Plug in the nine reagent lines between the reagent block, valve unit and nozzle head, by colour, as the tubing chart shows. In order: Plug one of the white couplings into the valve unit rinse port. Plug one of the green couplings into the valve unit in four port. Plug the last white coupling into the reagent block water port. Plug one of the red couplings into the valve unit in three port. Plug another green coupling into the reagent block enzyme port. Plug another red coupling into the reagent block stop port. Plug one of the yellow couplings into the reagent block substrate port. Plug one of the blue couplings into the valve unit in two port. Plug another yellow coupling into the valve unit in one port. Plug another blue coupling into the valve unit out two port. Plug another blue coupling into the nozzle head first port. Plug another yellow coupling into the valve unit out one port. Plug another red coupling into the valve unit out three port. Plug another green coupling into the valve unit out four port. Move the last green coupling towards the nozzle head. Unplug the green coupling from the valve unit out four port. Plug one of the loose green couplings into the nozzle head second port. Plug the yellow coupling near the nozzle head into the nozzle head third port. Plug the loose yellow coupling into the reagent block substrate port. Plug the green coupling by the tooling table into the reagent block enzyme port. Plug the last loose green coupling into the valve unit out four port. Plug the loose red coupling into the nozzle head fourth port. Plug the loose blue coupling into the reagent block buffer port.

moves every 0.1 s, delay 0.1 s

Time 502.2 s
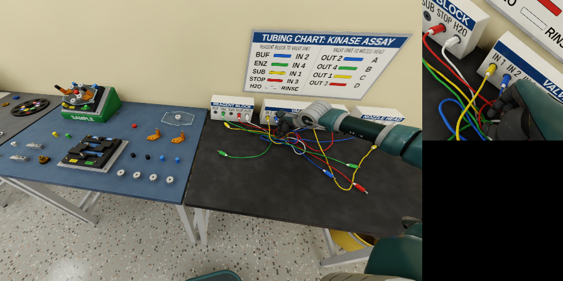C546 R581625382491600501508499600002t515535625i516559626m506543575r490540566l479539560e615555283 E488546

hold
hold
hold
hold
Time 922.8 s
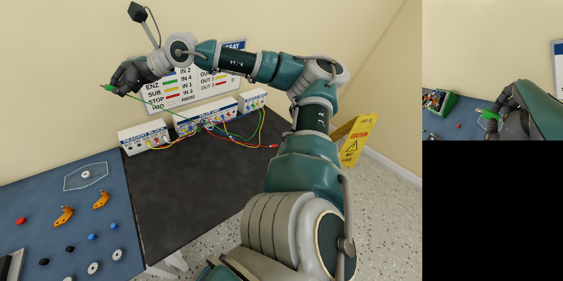C546 R436553345436552444437507577000t517536605i519557607m506545562r490543556l478542551e562543338 E451546

hold
hold
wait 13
Rt505519488i504482488
hold
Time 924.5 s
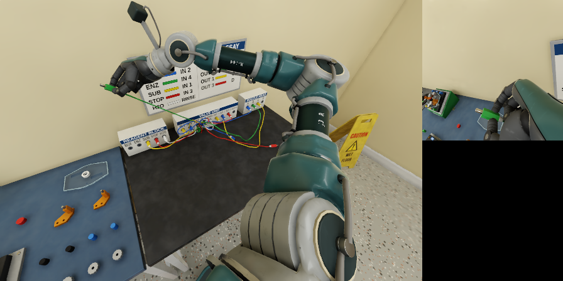C546 R436553345436552444437507577000t517536605i519557607m506545562r490543556l478542551e562543338 E451546

hold
hold
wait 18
R498497496
R498496496
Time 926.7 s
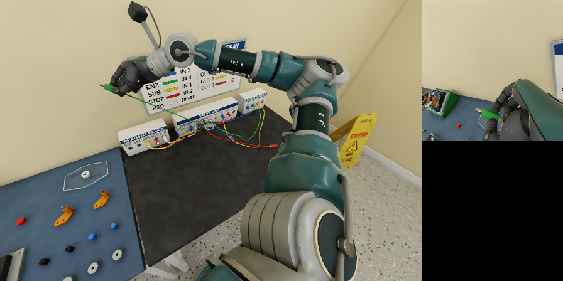C546 R436553345436552444437507577000t517536605i519557607m506545562r490543556l478542551e562543338 E451546

R497496495
R497496495
hold
hold
